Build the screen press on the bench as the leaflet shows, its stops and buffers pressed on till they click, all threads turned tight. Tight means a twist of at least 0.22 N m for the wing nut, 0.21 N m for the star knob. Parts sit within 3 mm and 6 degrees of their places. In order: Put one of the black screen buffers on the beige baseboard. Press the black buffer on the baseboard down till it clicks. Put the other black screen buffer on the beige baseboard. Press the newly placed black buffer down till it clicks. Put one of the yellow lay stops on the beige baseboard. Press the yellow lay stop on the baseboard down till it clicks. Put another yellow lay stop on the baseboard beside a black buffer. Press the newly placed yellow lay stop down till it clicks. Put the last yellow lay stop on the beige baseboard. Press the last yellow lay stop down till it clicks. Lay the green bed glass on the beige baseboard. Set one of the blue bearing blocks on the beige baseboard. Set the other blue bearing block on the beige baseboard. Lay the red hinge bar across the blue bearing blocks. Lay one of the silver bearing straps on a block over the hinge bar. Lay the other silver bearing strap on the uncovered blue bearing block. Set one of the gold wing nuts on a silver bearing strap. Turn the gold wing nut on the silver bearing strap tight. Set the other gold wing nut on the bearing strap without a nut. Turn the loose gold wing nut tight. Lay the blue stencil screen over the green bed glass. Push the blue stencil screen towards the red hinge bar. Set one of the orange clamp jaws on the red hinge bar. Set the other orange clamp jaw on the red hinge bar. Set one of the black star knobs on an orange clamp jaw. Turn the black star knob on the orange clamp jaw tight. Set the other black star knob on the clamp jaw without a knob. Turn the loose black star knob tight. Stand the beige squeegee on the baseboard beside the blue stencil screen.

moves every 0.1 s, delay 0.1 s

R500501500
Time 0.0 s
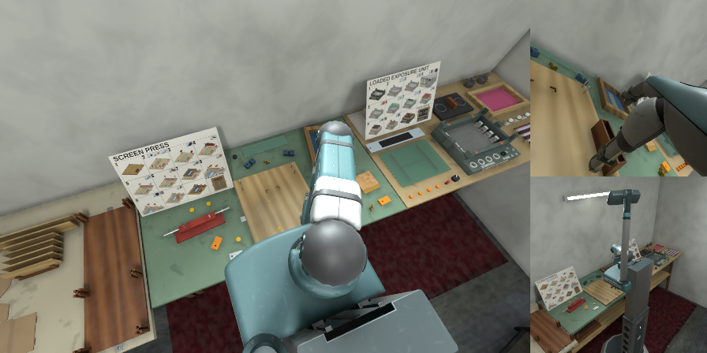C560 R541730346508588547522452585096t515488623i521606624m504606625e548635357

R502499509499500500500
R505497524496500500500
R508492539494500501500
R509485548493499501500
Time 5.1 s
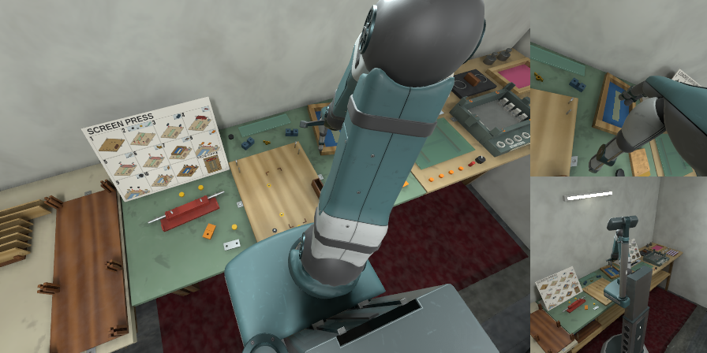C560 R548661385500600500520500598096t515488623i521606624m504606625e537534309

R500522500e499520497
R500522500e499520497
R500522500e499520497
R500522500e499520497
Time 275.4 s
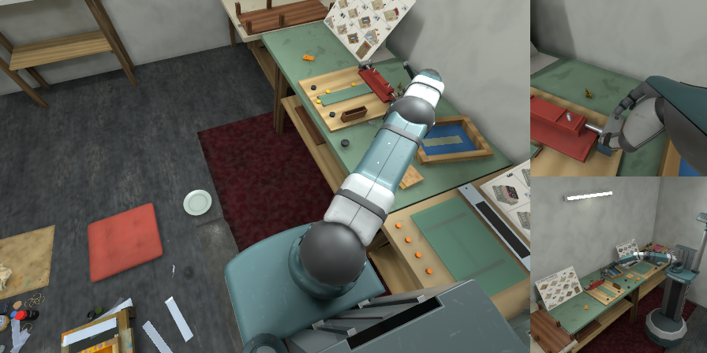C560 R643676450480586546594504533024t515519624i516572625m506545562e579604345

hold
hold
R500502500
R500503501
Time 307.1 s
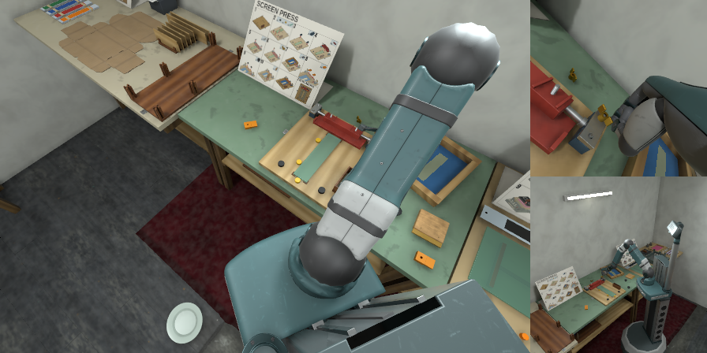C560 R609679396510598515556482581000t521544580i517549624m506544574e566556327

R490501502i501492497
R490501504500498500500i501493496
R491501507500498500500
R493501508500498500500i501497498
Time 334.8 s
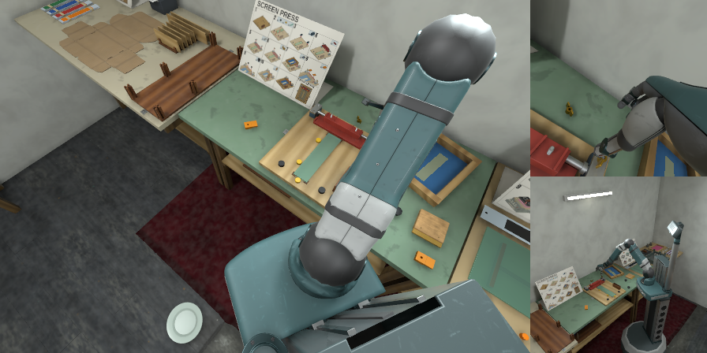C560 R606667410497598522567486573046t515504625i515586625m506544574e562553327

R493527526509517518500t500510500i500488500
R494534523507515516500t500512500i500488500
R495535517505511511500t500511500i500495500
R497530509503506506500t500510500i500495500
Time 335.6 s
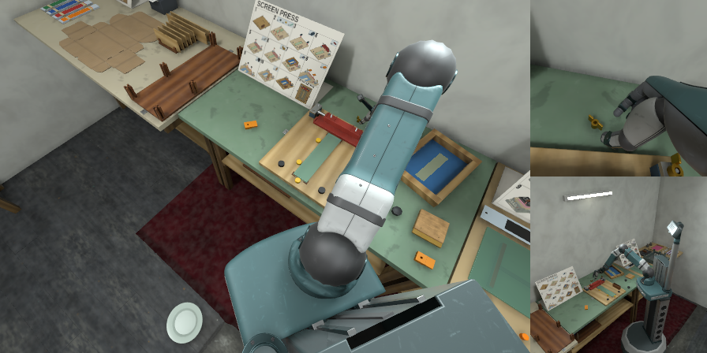C560 R602685423477590537586500551021t515520625i515568625m506544574e565570340

Rt501510498i501492498m500500499
R498503504500499500500t500502500i499504501m500500501
R495507510500498500500
R493510513500497500500i499505501
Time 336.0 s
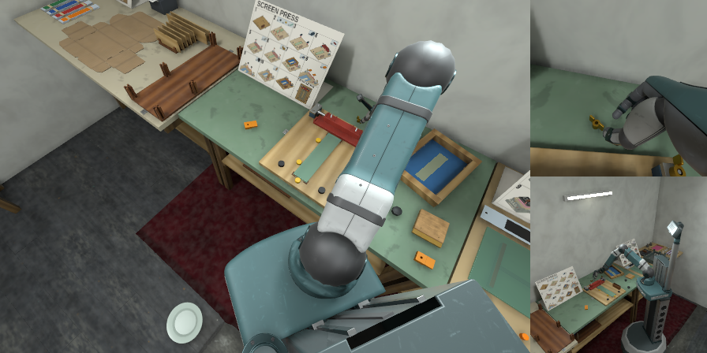C560 R602686424477590537586500552011t516528624i516564625m506543574e565570340

R493513512
R495513509500498500500
R496513506
R498509504
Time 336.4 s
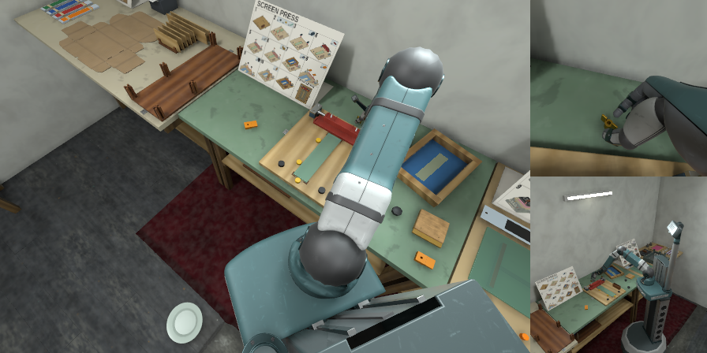C560 R599690428476590536584500554014t515526624i515567625m506544575e565575343

hold
hold
R500501500t500501500i500499500
Rt500505500i500495500
hold
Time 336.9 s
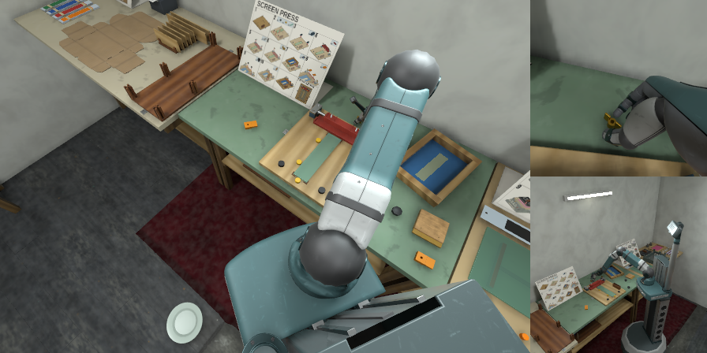C560 R599692429476590536584500555014t516526624i515567625m506544575e565577344

Ri500495500
Rt499504500i500495500
Ri501495500
Rt500504500i501494500
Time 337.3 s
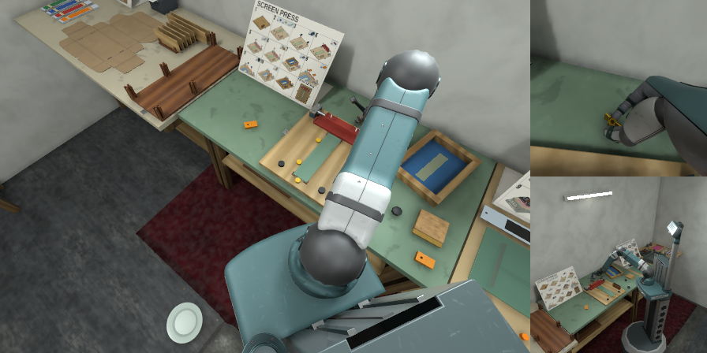C560 R599692429476590536584500555006t515531624i515561626m506544575e565577344

Rt500504500i501494500
Rt500502499i500497499m500500499
Rt501505498i501495497m500500497
hold
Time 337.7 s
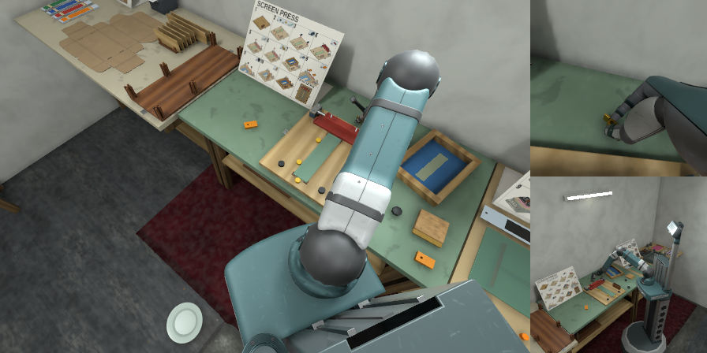C560 R599692429476590536584500554003t515533625i516558626m506544574e565577344

Rt500508498i501493498m500500497
Rt500507499m500500497
Rt500506499i500495499m500500497
Rm500500497
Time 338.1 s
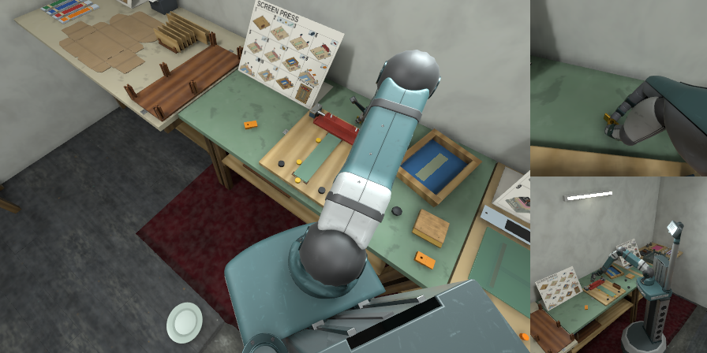C560 R599692429476590536584500555002t515534624i516557626m506544571e565577344

Rt500505499i501494499
R500495500
R500485500
R495480501500499500500
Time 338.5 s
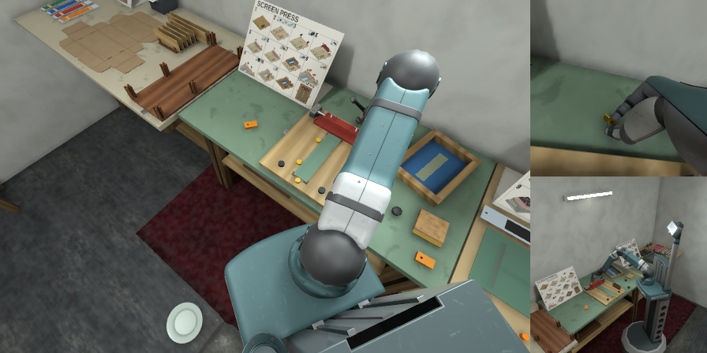C560 R599691429476590536584500554002t515533625i516557626m506544568e565576344

R487482503500498500500
R473484508500495500500
R459484512500492500500
R449485513500491500500
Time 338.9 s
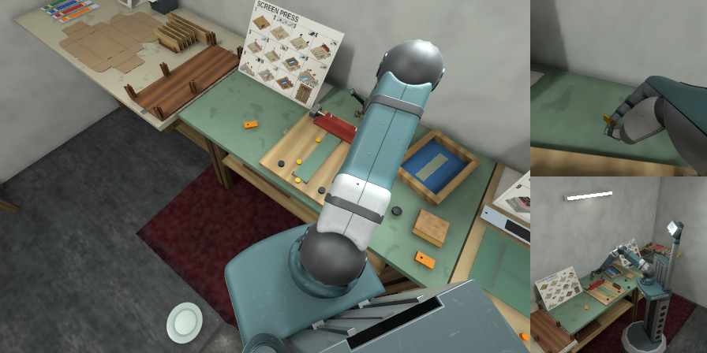C560 R593683430475590536582500557002t515533625i516557626m506544568e561570342

R445485514500490500500
R445487515500490500500
R447490515500491500500
R454494513500492501500
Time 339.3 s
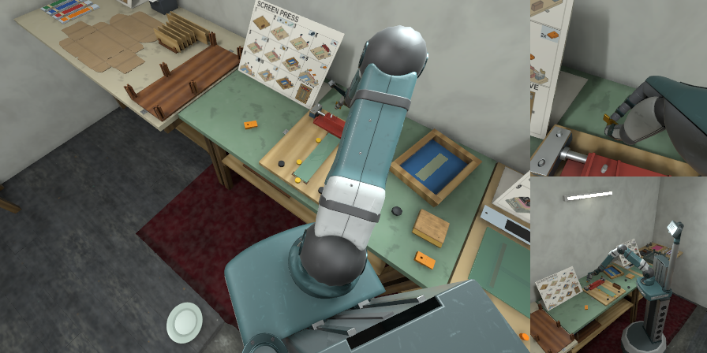C560 R572677436471590532573499568002t515533625i516557626m506544568e551565342

R465498510500494501500
R479501506500496500500
R490501502
R497501501
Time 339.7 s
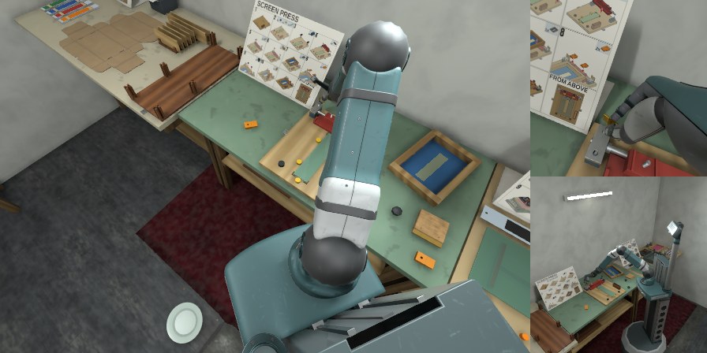C560 R558675440468590529567500574002t515533625i516557626m506544568e545564344

hold
hold
R499503500500500501500
R499505500t502506498
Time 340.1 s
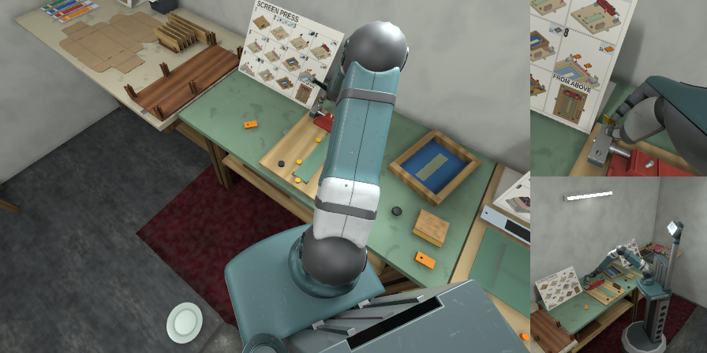C560 R557675440468590529567500574002t515533625i516557626m506544568e545564344

R499507500500501501500
R499507500
R500505500500500500500
hold
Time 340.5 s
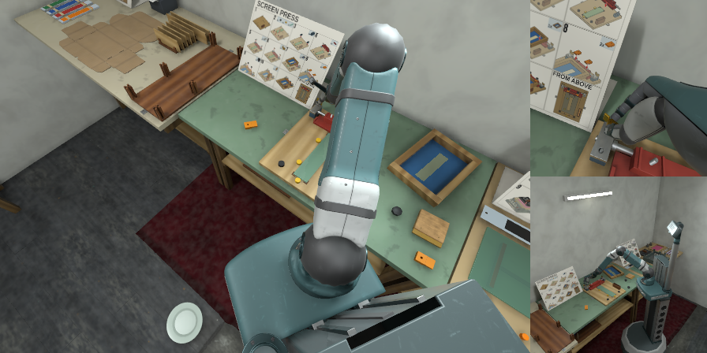C560 R556677440467590529567501574002t516534624i516557626m506544568e545566345

Rt500505499
hold
hold
R500502500
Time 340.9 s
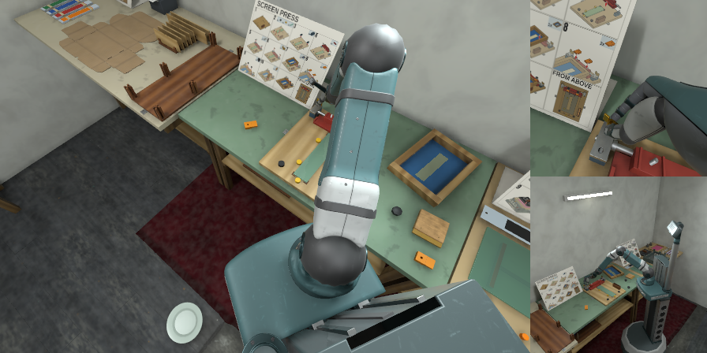C560 R557677440467590529567500574002t516533625i516557626m506544568e545566345

R500504500
hold
hold
hold
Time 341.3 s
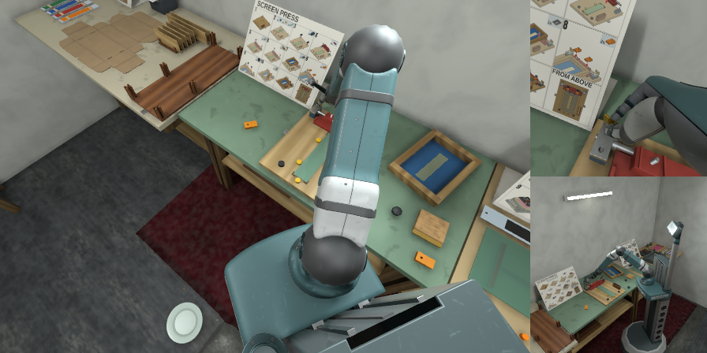C560 R557678440467590529567500574002t516533625i516557626m506544568e545566345

Rt500504499i500496499
Rt500501500i500499500
Rt500499500i500501500
Rt500496500i500503500
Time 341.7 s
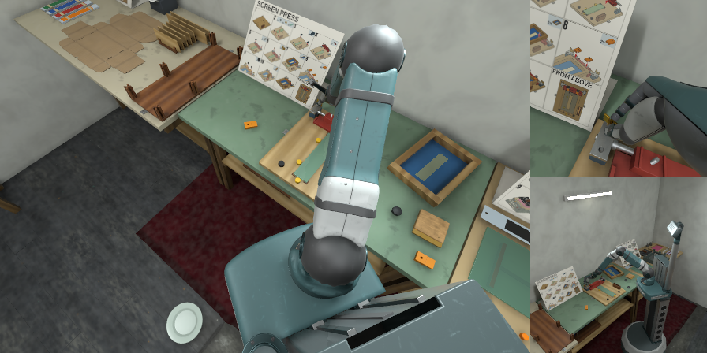C560 R557678440467590529567500574003t515533625i516558627m506544568e545566345

Rt500495500i499506500
Rt500492500i499511499m500500502
Rt500497500i499507499m500501503
Ri500504499m500501503
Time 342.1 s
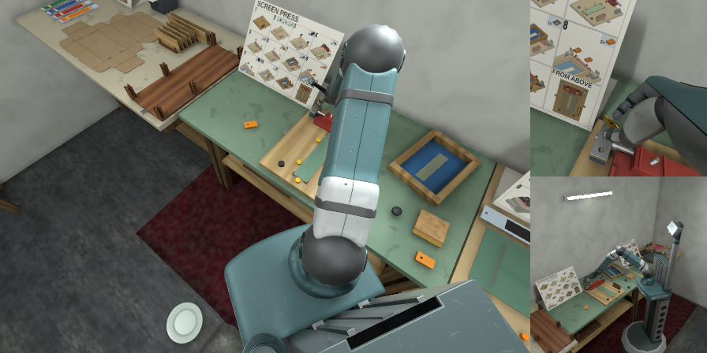C560 R557678440467590529567500574013t515526625i515565626m506544569e545566345

Rm500500502
Rm500500502
Ri500499500m500500502
R502496498t500501500m500500502
R504491495500501500500
R506489494m500500501
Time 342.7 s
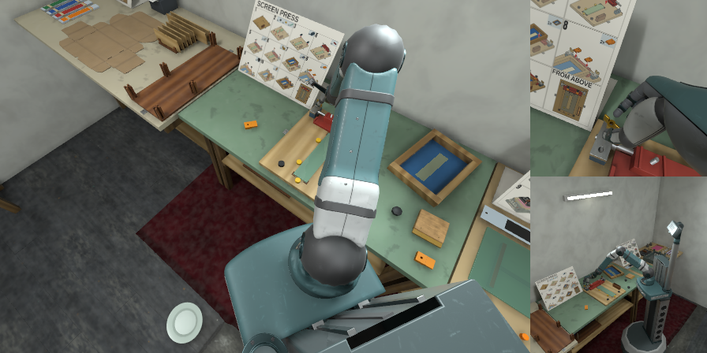C560 R557678440468590529567500574014t515527625i515567625m506544573e545566345

R506490495500501500500m500499501
R503495497
Rm500500501
hold
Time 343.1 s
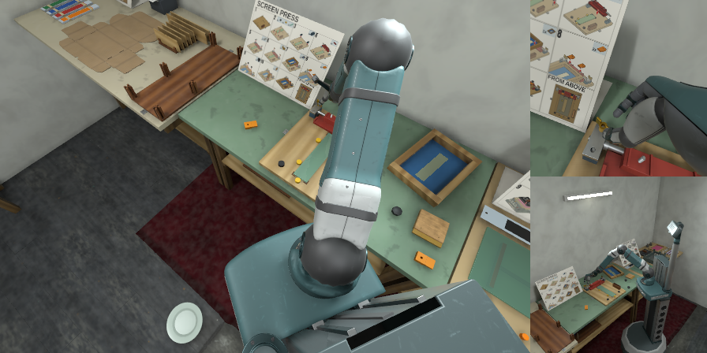C560 R559673438468590530568500573012t515527625i515566625m506543574e545563342

hold
Ri500501500
Rt517506499i500514501m499500508
Rt541526490i499542496m498512533
Rt549545475i506562483m496557550
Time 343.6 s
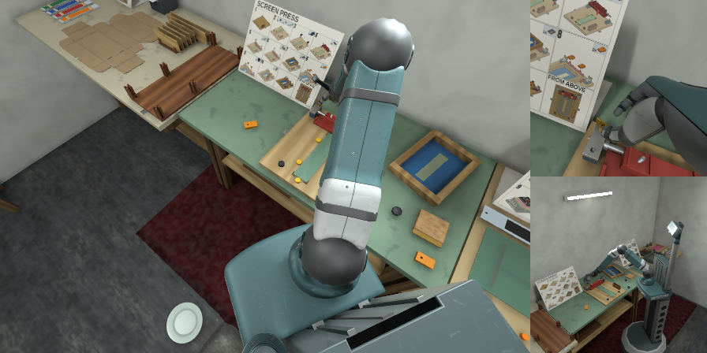C560 R559673438468590530568500573014t525530625i515574626m506543579e545562342

Rt533557460i509556476m497600525
Rt503555457i509536476m500597493
Rt493535470i507517485
Rt494515486i503506494
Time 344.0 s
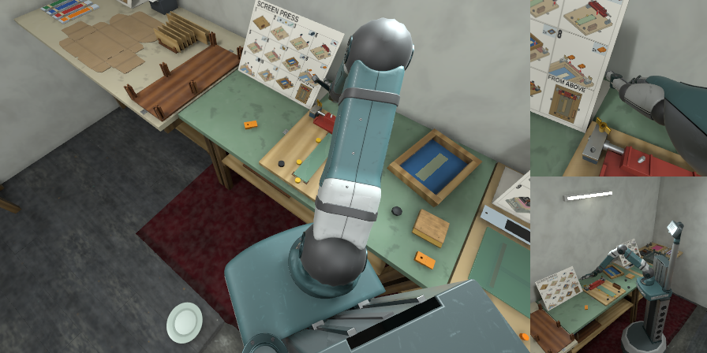C560 R559673438468590530568500573033t567593581i524638602m503644612e545563342

Rt495500501i498489510m500494505
Rt494486511i491458527m499448522
Rt486471514i492425527m500405503
Rt475459507i495422514m502408467
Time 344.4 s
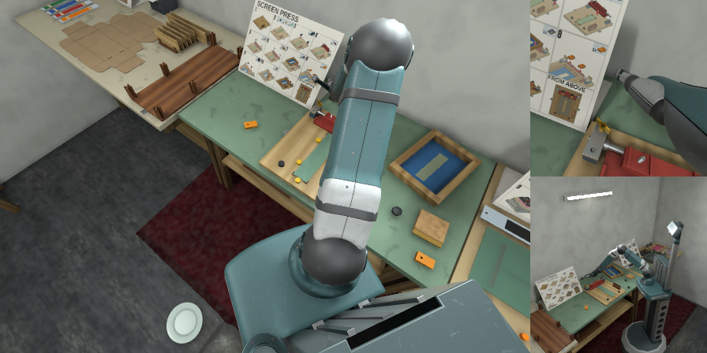C560 R559673438468590530568500573011t557593583i519617619m503621623e545563342

Rt467457495i499450502m503444450
Ri500479497
Rt486483495
Rt496496498m500499496
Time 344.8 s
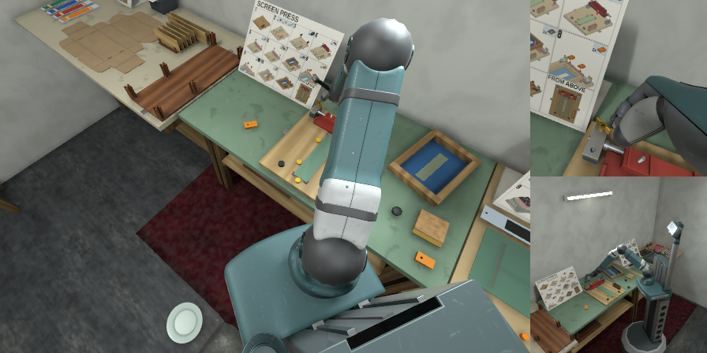C560 R559673438468590530568500573000t525548582i516554626m506544577e545562342

R501500500t498497499i501494498
R501496501500498498500
R500492502500495495500
R499492504499489490500i500498500
